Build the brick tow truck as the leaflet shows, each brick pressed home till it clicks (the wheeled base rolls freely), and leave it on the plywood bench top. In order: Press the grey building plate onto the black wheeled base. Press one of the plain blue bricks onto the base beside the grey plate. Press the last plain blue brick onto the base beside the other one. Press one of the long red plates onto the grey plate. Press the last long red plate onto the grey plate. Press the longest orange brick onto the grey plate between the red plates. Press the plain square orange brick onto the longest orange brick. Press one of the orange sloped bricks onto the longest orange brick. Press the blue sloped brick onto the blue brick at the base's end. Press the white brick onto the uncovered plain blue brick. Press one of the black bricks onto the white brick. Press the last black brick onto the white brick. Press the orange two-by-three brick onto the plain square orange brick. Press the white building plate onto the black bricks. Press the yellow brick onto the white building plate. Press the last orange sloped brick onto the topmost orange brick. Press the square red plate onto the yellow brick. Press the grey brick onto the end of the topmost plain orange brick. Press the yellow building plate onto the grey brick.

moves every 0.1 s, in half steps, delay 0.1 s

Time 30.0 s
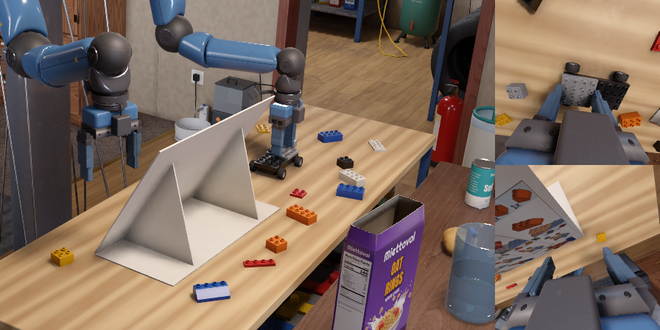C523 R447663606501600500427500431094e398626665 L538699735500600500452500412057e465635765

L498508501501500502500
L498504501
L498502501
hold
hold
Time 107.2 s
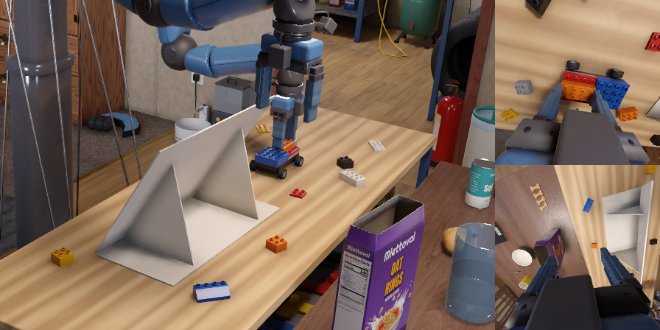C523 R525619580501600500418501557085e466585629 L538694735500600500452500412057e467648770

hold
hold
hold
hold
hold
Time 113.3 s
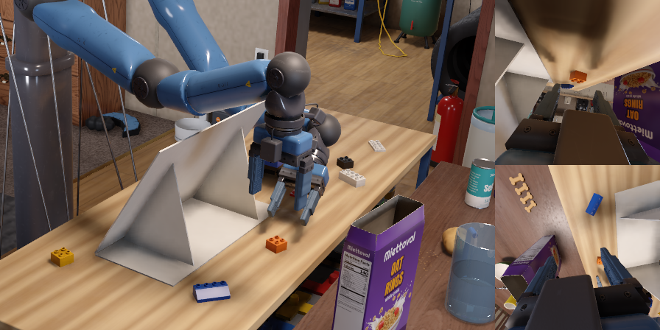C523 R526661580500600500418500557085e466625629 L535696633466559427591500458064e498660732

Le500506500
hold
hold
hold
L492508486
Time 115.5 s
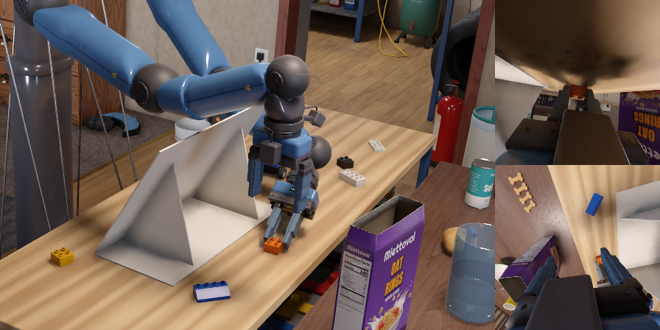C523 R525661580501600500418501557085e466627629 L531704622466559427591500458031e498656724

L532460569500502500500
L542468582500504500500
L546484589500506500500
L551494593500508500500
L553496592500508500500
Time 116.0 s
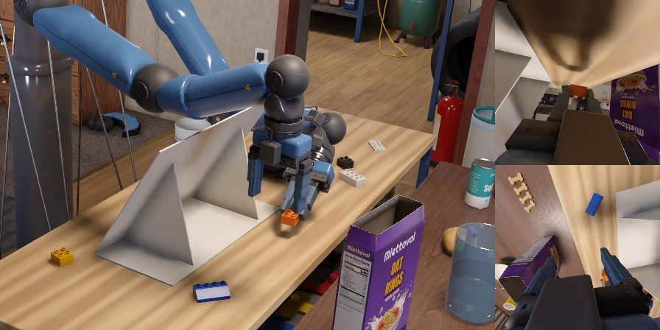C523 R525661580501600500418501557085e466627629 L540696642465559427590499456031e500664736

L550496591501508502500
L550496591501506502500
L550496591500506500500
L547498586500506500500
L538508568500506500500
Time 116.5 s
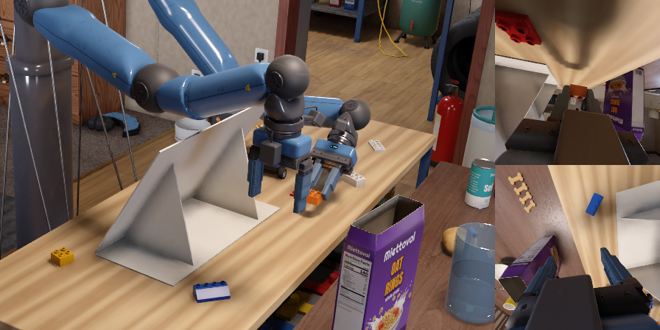C523 R525661580501600500418501557085e466627629 L554695667460559430587500450031e508664747

L525520546500506500500
L502528508
L484530477
L478528467
L482522471
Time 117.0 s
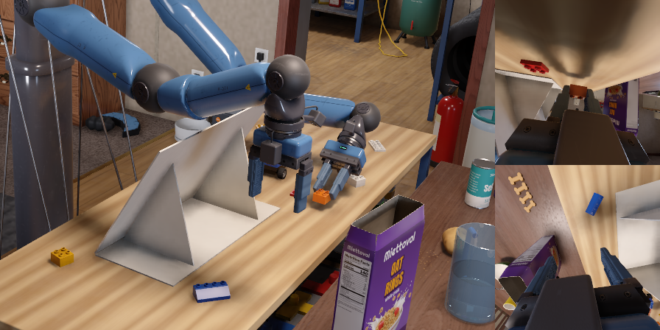C523 R526661580501600500418501557085e466627629 L559701675457559431585500447031e512662749

L486516480
L494510490
L498504497
L499500498
hold
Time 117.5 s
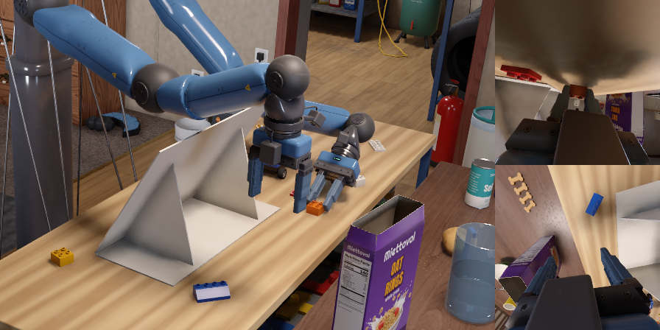C523 R525661580501600500418501557085e466627629 L556705670457559431585500447031e510662747

hold
L500500500500500500515
hold
hold
hold
L502492508500500500508
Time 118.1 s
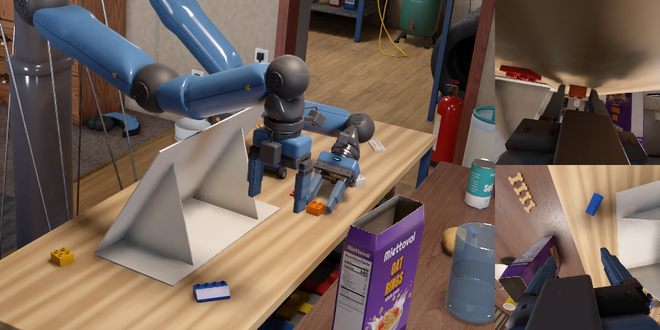C523 R525661580501600500418501557085e466627629 L556705670457559431585500447046e510662747

L509482518
L520470533502500499500
L531458547503500498500
L525462541512502493500
L508480516522502487500
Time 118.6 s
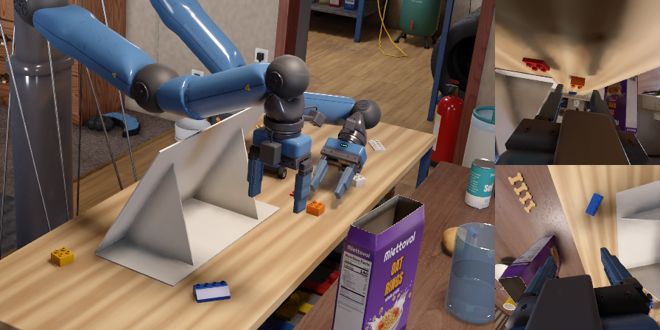C523 R525661580501600500418501557085e466627629 L561698678458561433585500447054e512662750

L493492492527500484500
L489498486531500481500
L491498485531500481500
L493496488529500482500
L494496490528500481500
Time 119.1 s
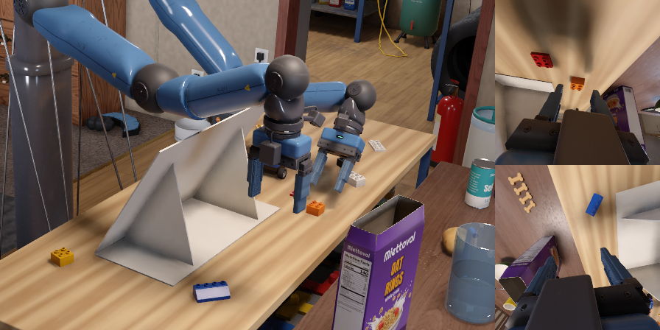C523 R525661580501600500418501557085e466627629 L560696676470583452585500447054e509661745

L494496490530500480500
L491496489531500481500
L493494488531500481500
L493494488531502481500
L491494489529500482500
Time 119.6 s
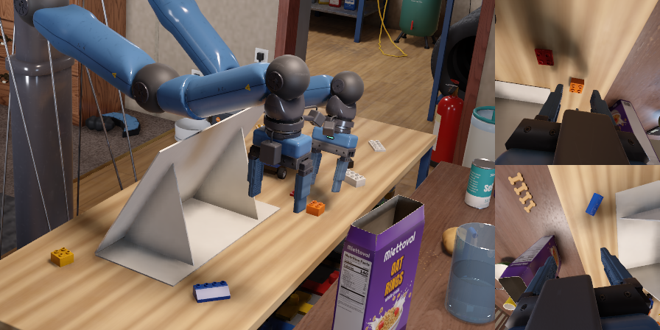C523 R525661580501600500418501557085e466627629 L558695673486597478585500447054e506659735

L492494491526500482500
L495498491523500484500
L496506493517500490500
L498514497510500494500
L498516501
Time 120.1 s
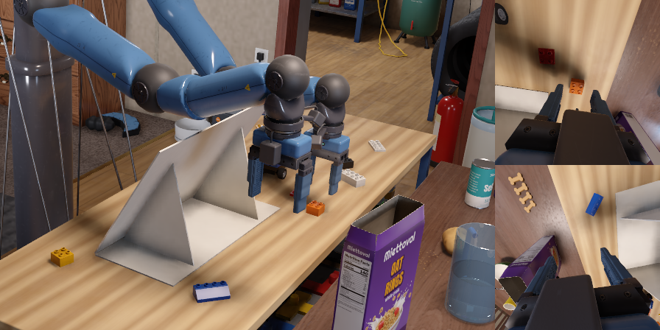C523 R525661580501600500418501557085e466627629 L556695671499600499585500447054e502655727

hold
hold
hold
L500500500
L497504495
L494512490
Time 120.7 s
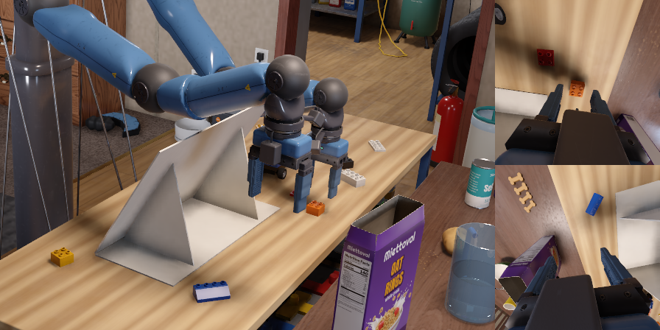C523 R525661580501600500418501557085e466627629 L556697671500600500585500447054e501656727

L491524489
L492536491
L495536496500498500500
L499526498
L500516500500500500460
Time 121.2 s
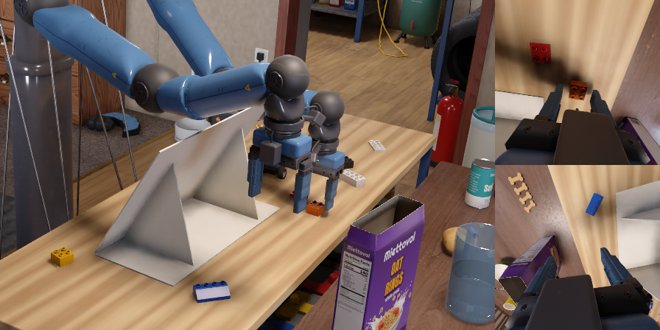C523 R525661580501600500418501557085e466627629 L555704669500600500585500447054e500656726

L500510500500500500460
L500504500500500500460
hold
L500498500500500500460
L498500501500500500467
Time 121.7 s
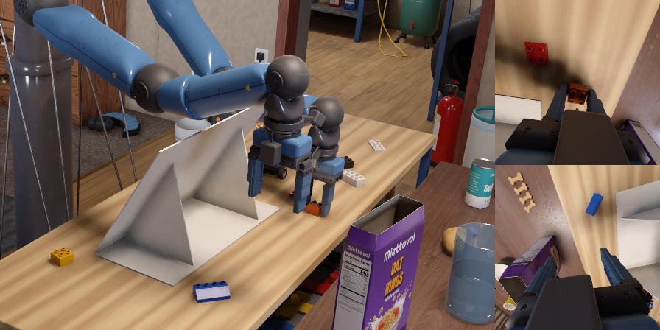C523 R525661580501600500418501557085e466627629 L555707668500600500585500448033e500656726

hold
hold
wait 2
L500490500
L500482500
L500480500
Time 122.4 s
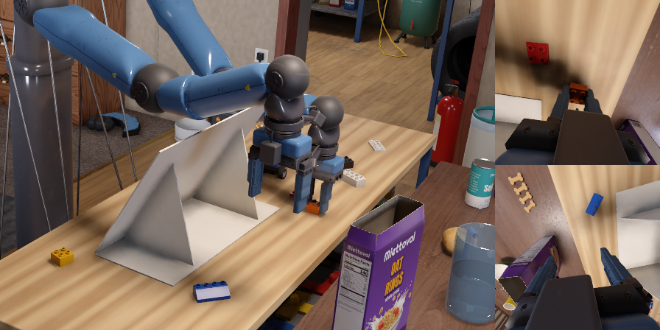C523 R525661580501600500418501557085e466627629 L555706668500600500585500448031e500656726

L500484500
hold
hold
hold
R500498500 L500496500
R500490500e500486500 L498488501e498490501
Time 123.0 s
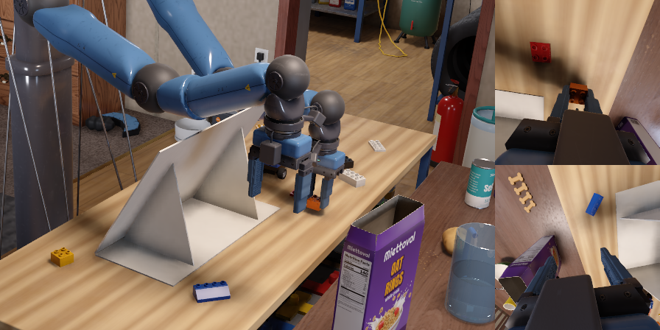C523 R525661580501600500418501557085e466627629 L555703668500600500585500448031e500656726

R498476501e500474500 L498476501e498478501
R498466501e500464500 L498466501e498466501
R498458501e500458500 L499458503e500460500
R498450501e502452499 L500450500e500456500
R498446501e502450499 L500446500e502456499
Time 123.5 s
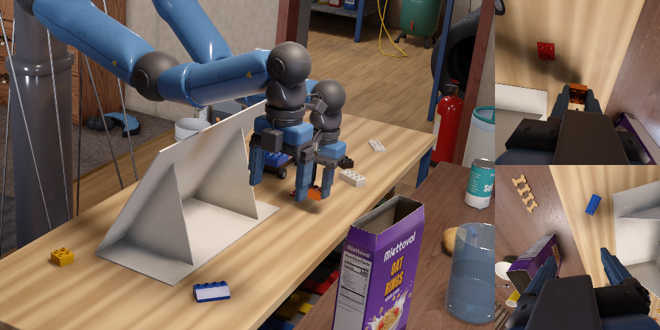C523 R525654580501600500418500557085e466620628 L555696669500600500585500448031e500649726

R500450500e502454499 L500450500e500458500
R500456500e502456499 L500458500e500460500
R498464501e500460500 L500462500e500462500
R498462501e500460500 L500460500e500460500
R500458500e500458500 L500458500e500460500
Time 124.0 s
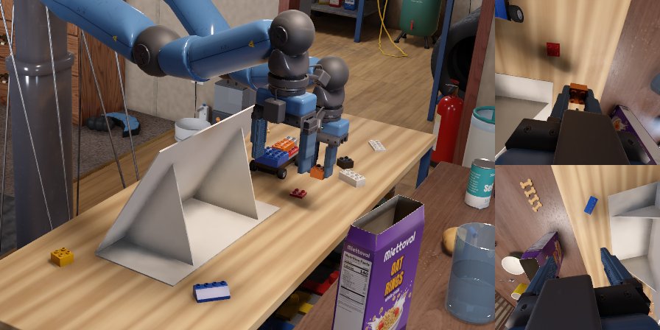C523 R525641580501600500418500557085e466608628 L555683668500600500585500448031e500637726

R501458502e501458502 L500460500e500462500
R499462503e501462502 L498462501e498464501
R498462501e500460500 L498462501e498462501
R500460500e500458500 L500460500e500460500
R500460500e500458500 L500460500e500460500
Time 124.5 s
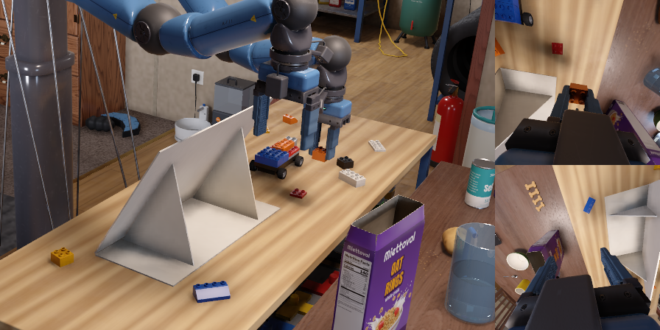C523 R525630580500600500418500557085e466597628 L555672669500600500585500448031e500626726

R498458501e500458500 L500458500e500460500
R498458501e500458500 L500458500e500460500
R498460501e500460500 L498458501e500462500
R500462500e500460500 L498462501e498462501
R500464500e500460500 L500464500e498462501
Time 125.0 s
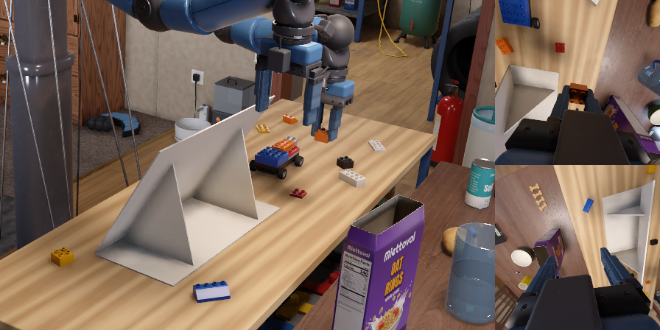C523 R525619580501600500418500557085e466586628 L555661668500600500585500448031e500615726

R498470501e498464501 L500470500e498462501
R498480501e498474501 L500478500e498472501
hold
R500498500
hold
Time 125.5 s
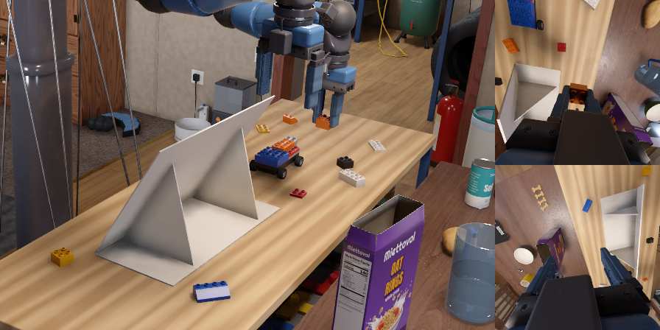C523 R525613580500600500418500557085e466578629 L555654669500600500585500448031e500607726

hold
hold
L496504516
L491512536
L488524561
